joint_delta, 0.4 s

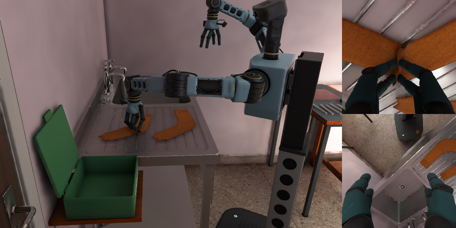R joints 143 49 -110 89 124 -111 -38, 428 -261 410, 0 1 -100, 19 98 1, 112, tips 19 -66 131, 19 66 131, -19 66 131, -19 -66 131. L joints 96 37 -110 66 -79 77 -70, 585 268 79, 0 0 -100, -13 -99 0, 0, tips 19 7 131, 19 -10 130, -19 -14 130, -19 2 130. Torso joints 700. Base. Camera -149 1273 683, 43 -81 -40, -88 -48 1

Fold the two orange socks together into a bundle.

R500500500501500500501500t500500500i500500500m500500500r500500500 L576482536455526609476499t500478487i500533479m500532481r500472479 B500500500
